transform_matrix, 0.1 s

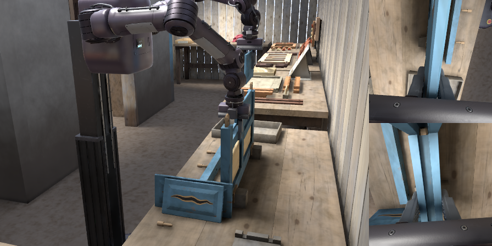R 498 -23 241, 0 1 -100, 100 0 0, 32. L 499 332 448, 0 0 -100, -100 0 0, 18. Base. Camera 725 -1276 692, -30 90 -30, 95 31 -3
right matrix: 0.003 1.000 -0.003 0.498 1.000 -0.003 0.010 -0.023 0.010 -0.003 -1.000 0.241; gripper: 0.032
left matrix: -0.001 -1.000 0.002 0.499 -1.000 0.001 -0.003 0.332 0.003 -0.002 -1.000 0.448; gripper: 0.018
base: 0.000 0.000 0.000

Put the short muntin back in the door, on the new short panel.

right matrix: 0.003 1.000 -0.001 0.498 1.000 -0.003 0.011 -0.023 0.011 -0.001 -1.000 0.219; gripper: 0.000
left matrix: -0.001 -1.000 0.002 0.499 -1.000 0.001 -0.001 0.333 0.001 -0.002 -1.000 0.448; gripper: 0.000
